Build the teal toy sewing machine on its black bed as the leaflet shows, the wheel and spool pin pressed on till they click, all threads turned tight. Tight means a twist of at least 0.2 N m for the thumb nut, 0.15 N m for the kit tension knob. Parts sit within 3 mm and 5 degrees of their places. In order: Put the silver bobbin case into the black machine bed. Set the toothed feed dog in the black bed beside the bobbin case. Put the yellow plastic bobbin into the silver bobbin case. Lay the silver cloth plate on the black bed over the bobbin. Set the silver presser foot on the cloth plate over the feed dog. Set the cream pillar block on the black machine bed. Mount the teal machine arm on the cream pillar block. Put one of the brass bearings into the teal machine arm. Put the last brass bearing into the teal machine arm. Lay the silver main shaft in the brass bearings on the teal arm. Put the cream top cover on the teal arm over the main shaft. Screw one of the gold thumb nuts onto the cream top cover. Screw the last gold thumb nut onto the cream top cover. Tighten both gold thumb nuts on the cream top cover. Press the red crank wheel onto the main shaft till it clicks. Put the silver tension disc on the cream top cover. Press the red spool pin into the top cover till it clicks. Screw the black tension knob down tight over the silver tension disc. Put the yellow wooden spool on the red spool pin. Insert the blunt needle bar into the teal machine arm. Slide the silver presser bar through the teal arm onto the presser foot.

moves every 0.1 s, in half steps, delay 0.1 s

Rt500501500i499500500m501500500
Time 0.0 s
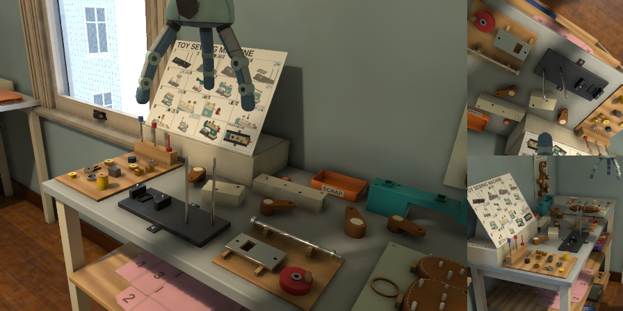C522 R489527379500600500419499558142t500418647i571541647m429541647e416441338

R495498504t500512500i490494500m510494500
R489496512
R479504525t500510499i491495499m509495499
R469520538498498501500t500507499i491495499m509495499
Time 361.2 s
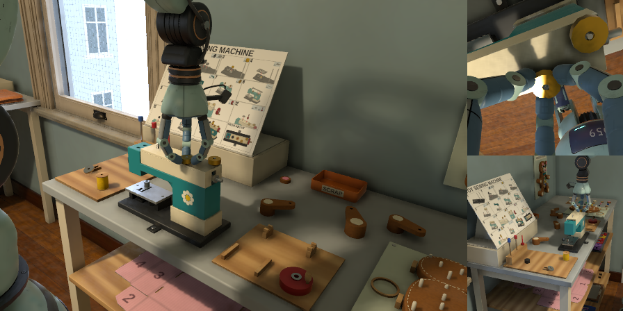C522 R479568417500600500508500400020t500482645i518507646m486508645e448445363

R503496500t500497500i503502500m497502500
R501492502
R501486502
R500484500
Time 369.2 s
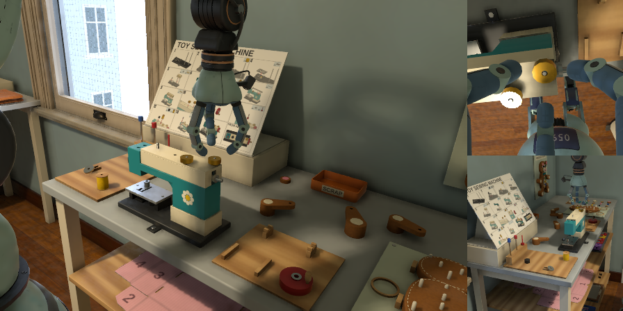C522 R495558415499600501538501407063t500460647i534520647m466520646e450445361

R542488457500432500500m496502500
R553516442498432501500
R556540440500440500500
R556550440500444500500
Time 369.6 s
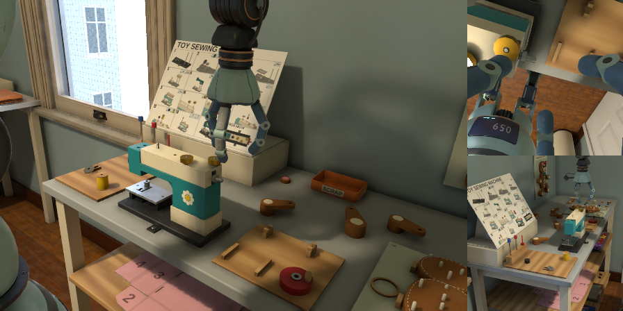C522 R504561405499600501573502432068t500458647i536521647m464521646e454445359

R557554437500444500500
R558554438500444500500
R558554438500442497500
R556554440500444497500
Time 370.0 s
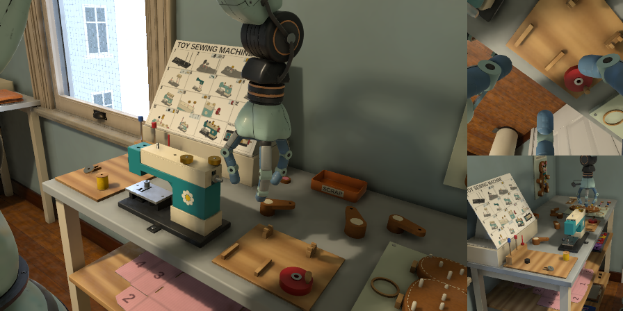C522 R517573392498600501594502467068t500458647i536521647m464521646e464449360

R555554438500444497500
R555558441499442498500
R549562446499442498500
R538572458499442498500
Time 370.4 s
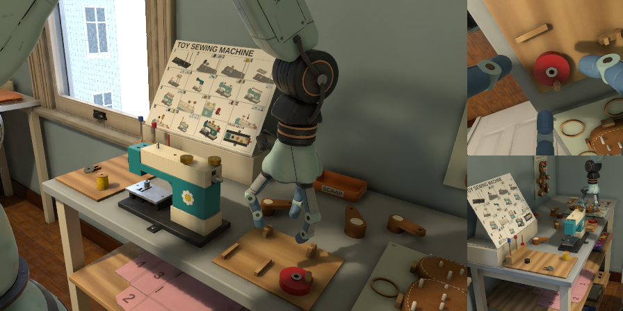C522 R528586379498600501600501509068t500458647i536521647m464521646e477456360

R525578471500444497500
R514564488500460497500
R505544496499478498500
R500524500499490498500
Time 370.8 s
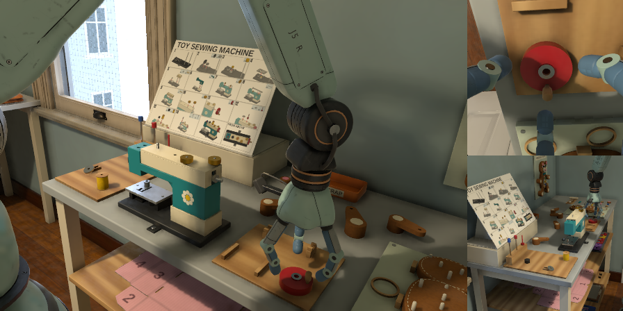C522 R532599375499600500592501538068t500458647i536521647m464521646e486464362

hold
hold
hold
R501514502
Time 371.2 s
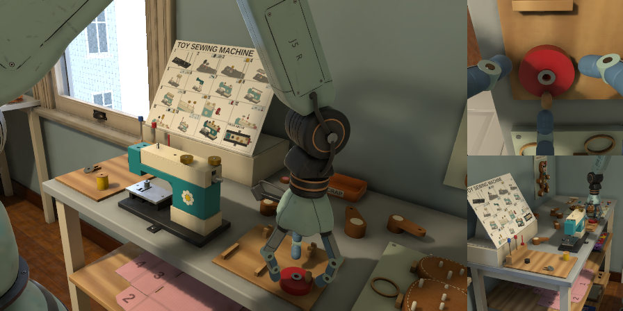C522 R532600375500600500592500539068t500458647i536521647m464521646e487465362

R501528502
R501530502
R500522500
R498512501
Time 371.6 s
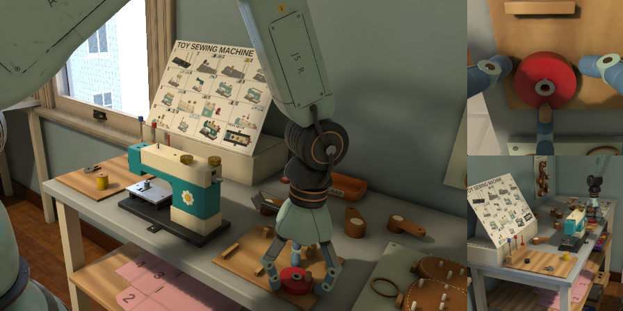C522 R532606376500600500592500539068t500458647i536521647m464521646e490468363

hold
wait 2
R500502500t500505500i496497500m504498500
R500498500
Rt500505500m504498500
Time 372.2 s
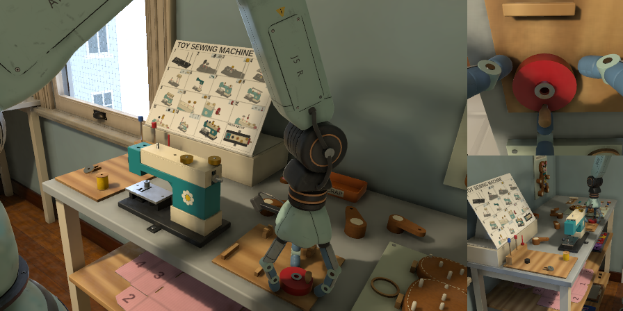C522 R532606376500600500592500539064t500461647i535520646m465520646e490468363

Rt500505500i496498500m504498500
Ri496498500m504498500
Rm504498500
Rt500510497i488493496m512493496
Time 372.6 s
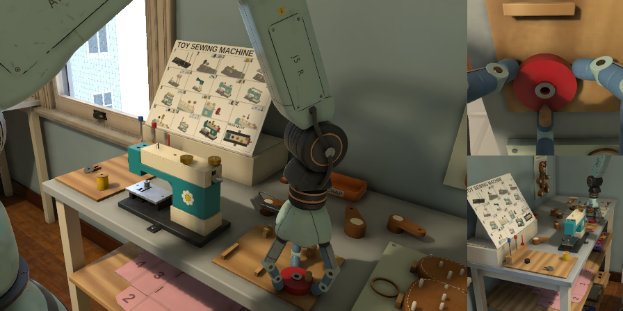C522 R532606376500600500592500539053t500466647i530517646m469518647e490468363

R500498500t500520493i477486490m524486490
R499492498t500523491i473484487m528484487
R499484498t500519493i477486490m523486490
R500476500t500516494i480489492m519488492
R500474500t500513496i483490494m516490494
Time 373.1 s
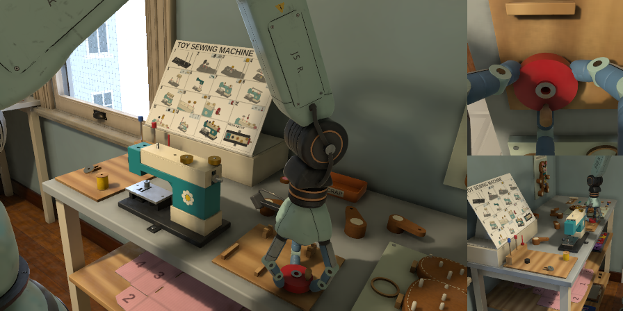C522 R532603375500600500592500539049t500468646i528516646m471517646e488466362

R500484500t500512496i485491495m514491495
Rt500511496i486492495m513492495
Rt500510497i487492495m512493496
hold
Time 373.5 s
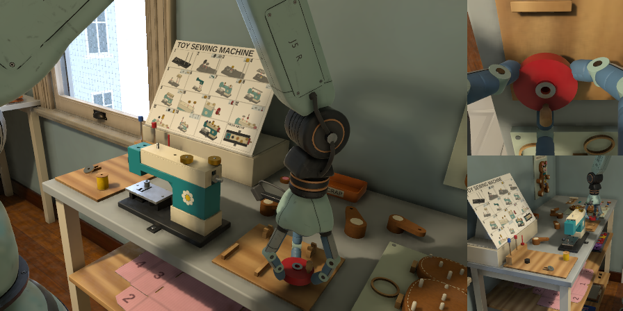C522 R532601376500600500592500539050t500468646i529516646m471517646e487465362

R500498500t500512496i486492494m514492495
R500490500501502507500
R498482504502502514500
R492480512502504524500i485491495m515491495
R487480519503506531500t500514496i483490494m516490494
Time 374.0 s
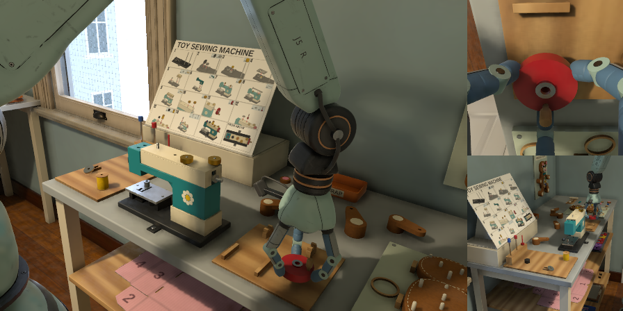C522 R531598376493600501592507538050t500468646i529516646m471517646e488465361

R484482521505506537500m517490494
R481482521508504538500
R483482520511504538500t500513495i484491494m516491494
R483482520514506538500t500512496i485491495m514491495
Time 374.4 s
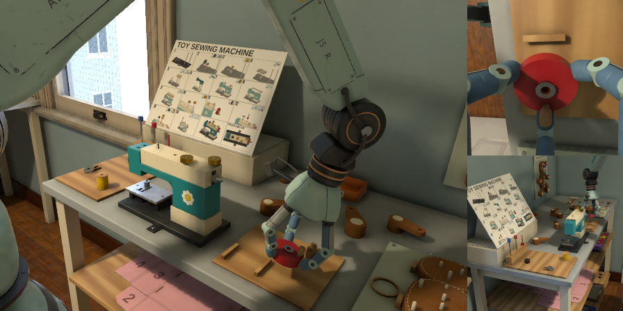C522 R526593382463593507588532536050t500468646i528516646m471517646e493471361

R483484520515506537500t500511496i486492495m513492495
R483484520517504536500i486491495m514492495
R483484520518504534500m514491495
R483484520520506533500t500513496i484490494m516491494
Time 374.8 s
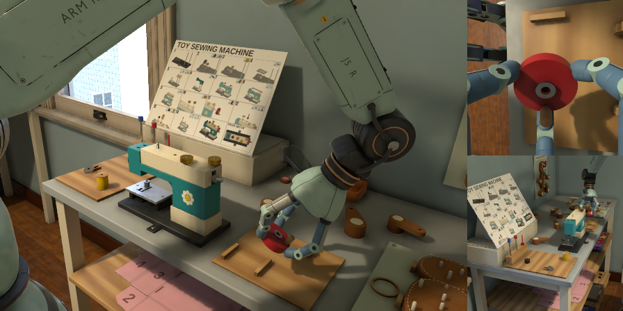C522 R522589386440578519578550538050t500468646i529516646m471517646e500478360

R483484517523506530500t500514496i483490494m517490494
R483484517526504531500i482490493
R481486518527504529500
R483486520527506529500t500513496i484490494m516490494
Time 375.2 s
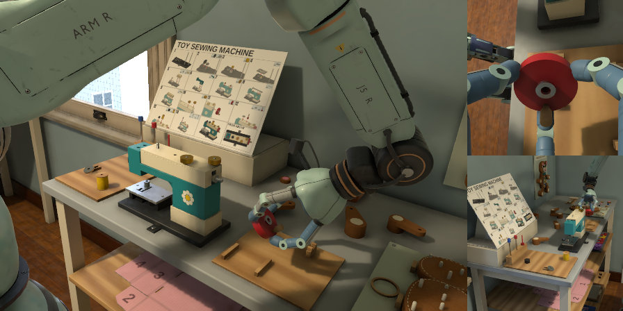C522 R518585390427561532568558544050t500468646i528517646m471517646e505485358

R481486518529506528500t500512496i485491495m515491495
R481486518530506527500t500511496i486491495m514491495
R480486520532508526500t500511497m513492496
R481486518532508526500
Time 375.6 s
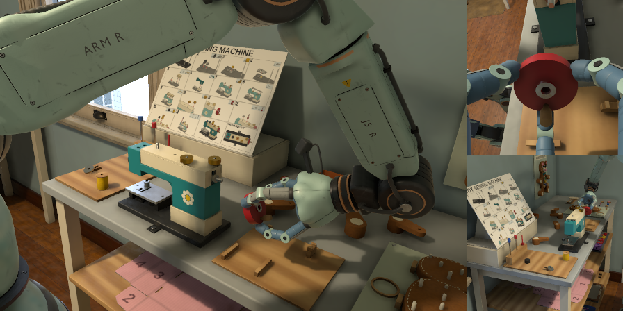C522 R514581395419536546558560554050t500468646i529517646m471517646e510493357

R481486518532508523500
R481488518534508521500
R483488517532508520500t500511497i487492496
R487492516527506517500t500510497i488492496m512492496
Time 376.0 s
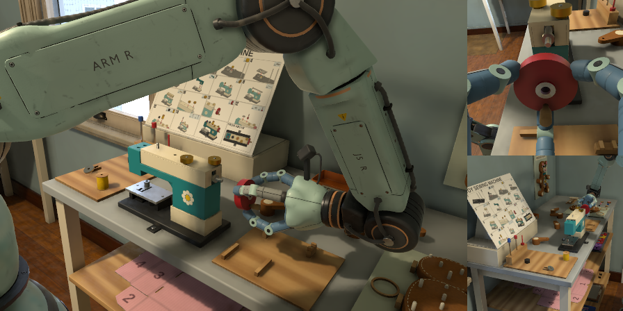C522 R510578399418510557552555565050t500468646i529516646m471517646e513500357

R483496517516504510500i488493496m512493496
R475498521t500509497m511493496
R474498522503500500500i489493496
R474500519
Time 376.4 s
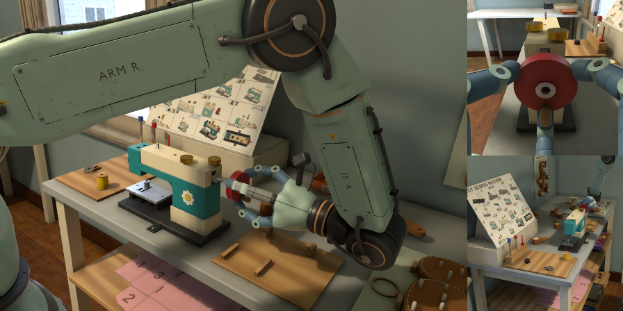C522 R506576403420499560551551569050t500468646i529517646m471517646e512502360

R483500511t500510497i488492496m512493496
R495500504t500511496i486492495m513492495
Rt500512496m514492495
hold
Rt500512496i485490495m515491495
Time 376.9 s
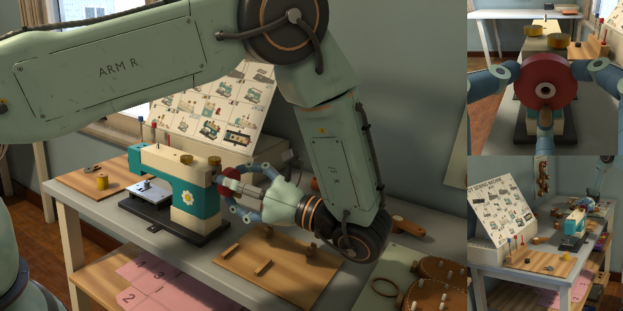C522 R503576406419499559551551570050t500468646i529517646m471517646e512501361

R496502501
R493504504
R488502507
R488500510
R492500506
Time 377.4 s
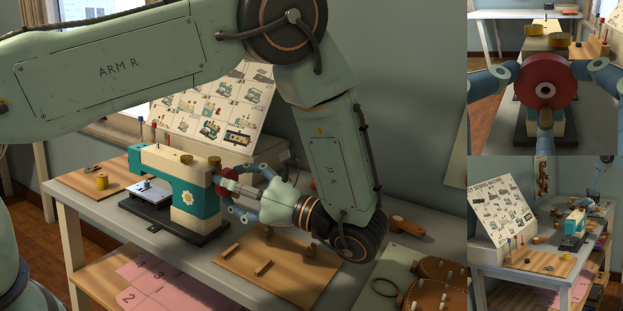C522 R501577407420499559551551570050t500468646i529516646m471517646e511500363

Ri486491495m514491496
hold
hold
hold
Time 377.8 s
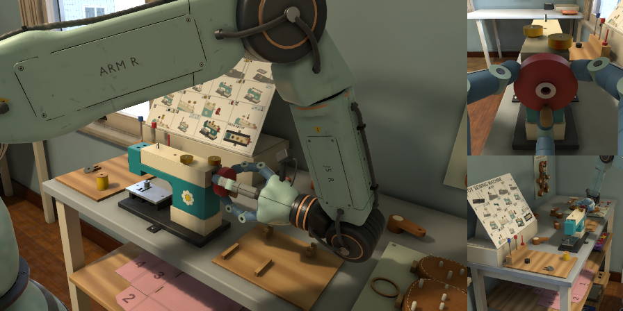C522 R501577407419499559551551570050t500468646i529516646m471517646e511500363

R498500501
Rt500511497i486492495m513492495
hold
Rt500510497i487492495
Rm512492496
hold
Rt500512496i486491495m514492495
R497500500
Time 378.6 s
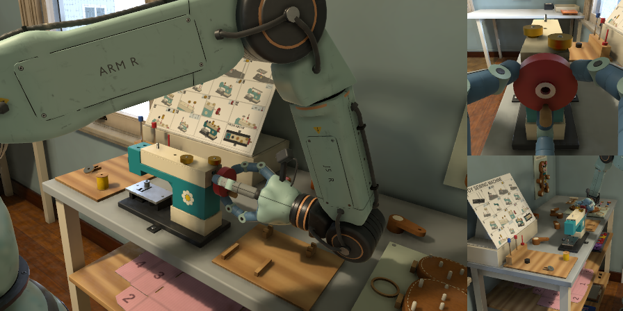C522 R501577407420499559551551570050t500468646i529516646m471517646e511501363

R497498500
R497498503i485491494m515491494
R498500504
R501502504t500513496i484491494
R500504503t500514496i483490494m516490494
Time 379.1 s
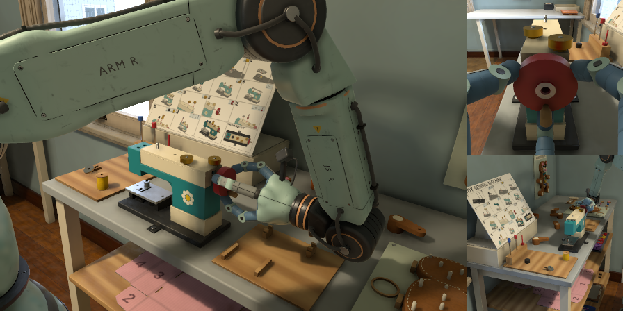C522 R501577407419499559551551570050t500468646i528516646m471517646e511501363

R497504500t500515495i482489493m517490493
R496500498m517490494
R496498498t500514495i483490493
R496496501
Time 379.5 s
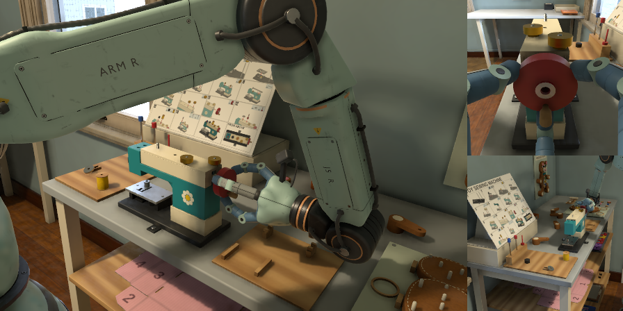C522 R501577407420499559551551570050t500468646i528516646m471517646e511501362

R497496503
R500498503
R500502506t500515495i482488493m518489493
R498504504
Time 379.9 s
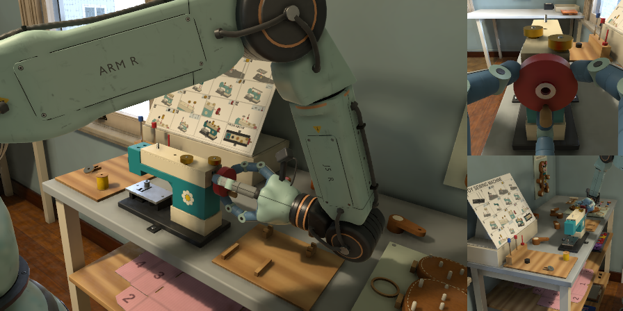C522 R501577407420499559551551570050t500468646i528517646m471517646e511501363

R497504500
R497500500
hold
R497498503
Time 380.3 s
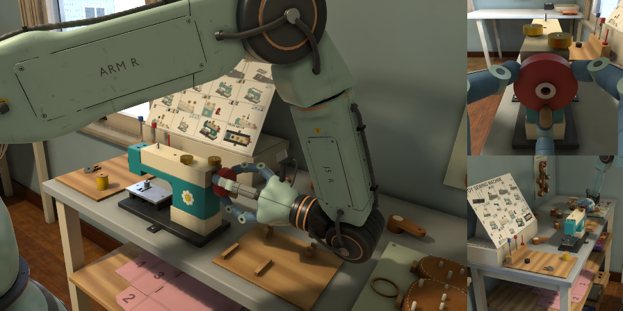C522 R501577407420499559551551570050t500468646i528516646m471517646e511501363

hold
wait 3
R496500501
hold
hold
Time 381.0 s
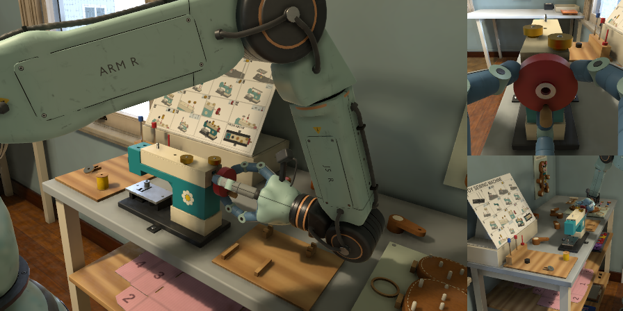C522 R501577407420499559551551570050t500468646i528516646m471517646e511500363

hold
R498500501
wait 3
R496500501
R494498500
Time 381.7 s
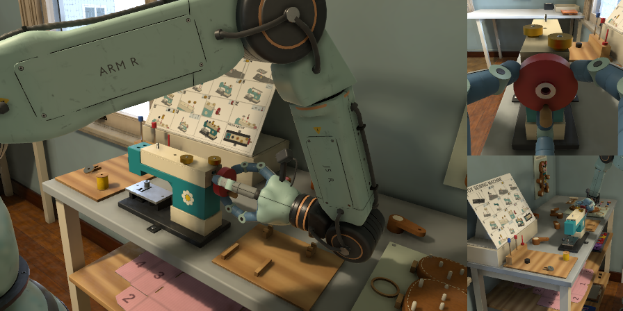C522 R501577407420499559551551570050t500468646i528516646m471517646e511501363

R497496500t500514496i483488493m518490494
R498496504
R500498506
R501502507
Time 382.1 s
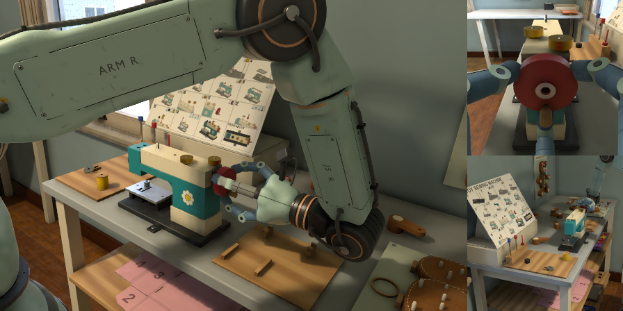C522 R501576407420499559551551569050t500468646i528516646m471517646e511500363

R498506504
R494506500t500514496i483490494m516491494
R492502496
R492496496t500513496i484491494m514492495
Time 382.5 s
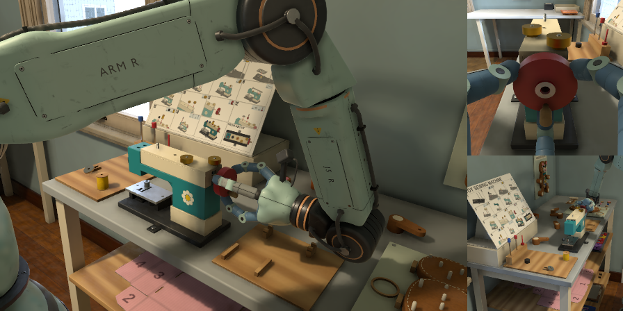C522 R501577407420499559551551570050t500468646i529516646m472517646e511501363

R496494501t500512496i485491494
R498494504t500511497i486491495m513492496
R501498507
R502504506
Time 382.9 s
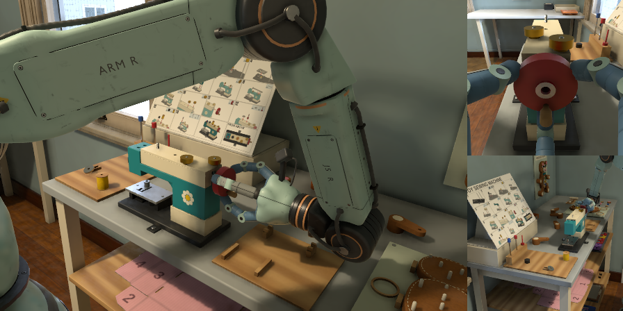C522 R501576407419499559551551570050t500468646i529516646m471517646e511500363

R501506502
R497506497
R497502497i487493496m512493496
R499498498t501511497m511494497
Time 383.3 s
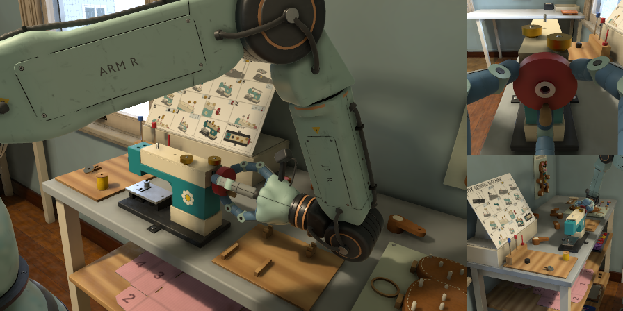C522 R501577407419499559551551570050t500467647i530515646m472517646e511501363

Rt501510497i487494496m509494497
Rt501509497i489494496m509494497
Rt501508497i490495497m508495497
hold
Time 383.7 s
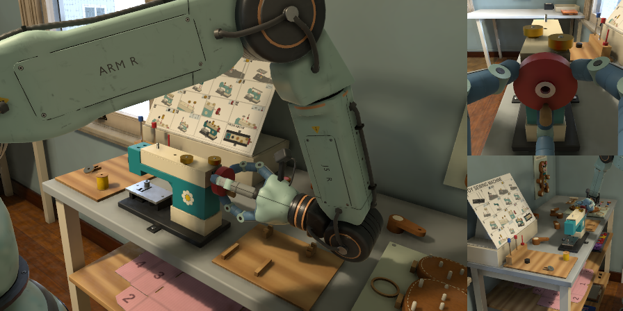C522 R500577407419499559551551570050t500467646i529516646m471517646e511500363

Rt501509497i488493496m510494496
Rt501512497i485491495m514491495
Rt501514496i483490494m517490494
Rt501515495i482490493
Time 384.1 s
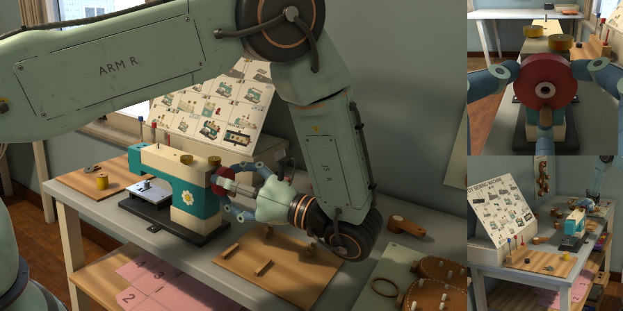C522 R500577407419499559551551570050t500468646i529516646m471517646e511500363

Rt501514495i483490493m516491494
Rt501513496i484491494m514491495
Rt501512496i485491494m513492495
R498500501i486492495
R495500504t501511497m513492496
R491500508i485491495
R489500509t501512496
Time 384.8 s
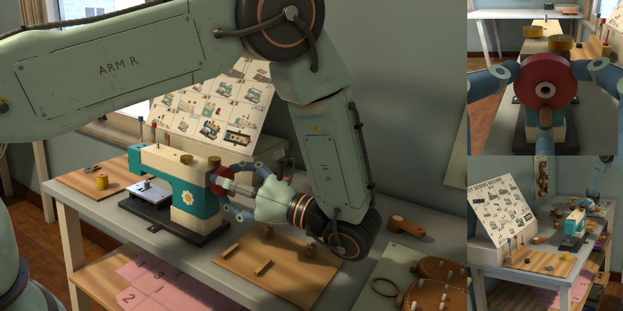C522 R499577408420499559551551570050t500467646i529516646m471517646e511500363

R489500509
R489500509t501511497i486492495m512493496
R488500510
R485500513
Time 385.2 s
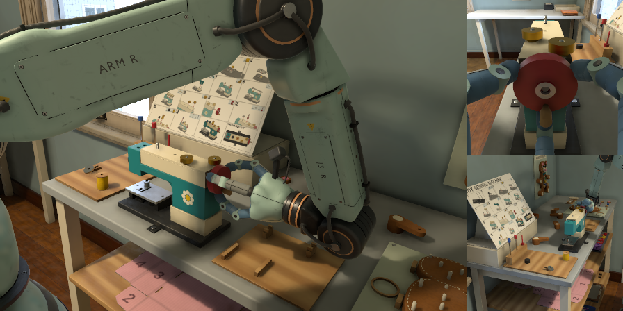C522 R498577409420499559551551570050t500467646i529516646m471516646e510499364

R480500514t501512497i485491495m513492496
Rt501514496i484490494m515492495
Rt500515495i482490493m518491494
R488502510
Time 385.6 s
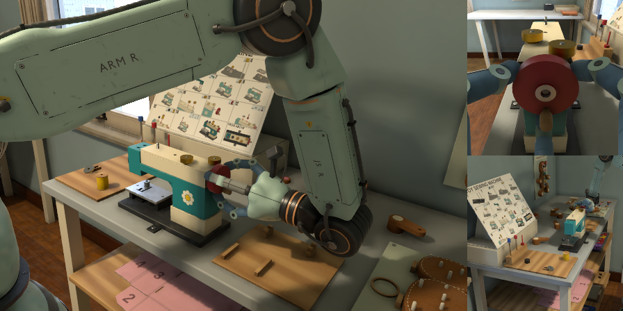C522 R497577410420499559551551570049t500468646i529516645m471515645e510499365

Rt500515495i481489493m518491494
Rt500517494i479488492m520490492
R492502506t500518494i478488492m521489492
R497502503
R501502502i478487491
R503500500
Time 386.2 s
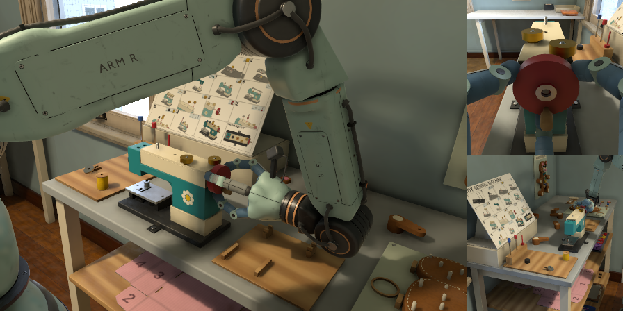C522 R497577409419499559551551570049t500468646i529517645m472515645e510499365

R502500499
R502500499t500516494i479488492m520490492
Rt500515495i480488493m519490493
hold
Rt500514495i481489493m518491493
